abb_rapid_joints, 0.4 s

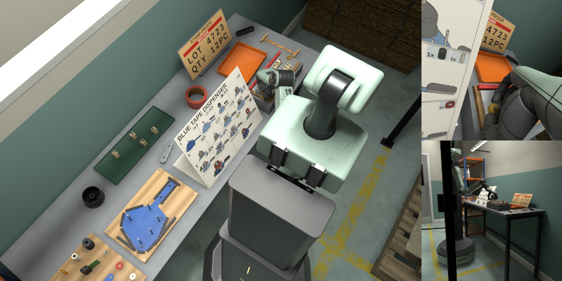R joints -33 13 106 10 -83 -14, 515 351 935, 0 0 -100, 65 76 0, 12, tips 22 34 128, 24 76 129, 8 52 88, -13 48 78. Torso joints 707. Base. Camera -448 -61 2296, 40 30 -87, 56 -83 -2
MoveAbsJ [-33.4,12.6,106.1,9.8,-82.8,-14.2], vmax, fine, tool0;
g_MoveTo 11.5;
Set_thumb [22.2,33.7,128.2];
Set_index [23.9,76.3,129.3];
Set_middle [8.3,52.4,88.1];
Set_ring [-13.3,48.4,78.3];
Set_torso [707.5];
Set_base [0.0,0.0,0.0];

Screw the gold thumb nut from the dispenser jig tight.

MoveAbsJ [-27.7,18.9,96.8,28.7,-90.9,-45.9], vmax, fine, tool0;
g_MoveTo 13.0;
Set_thumb [22.7,33.3,129.3];
Set_index [23.1,79.8,131.3];
Set_middle [7.4,52.3,90.1];
Set_ring [-13.2,48.3,79.9];
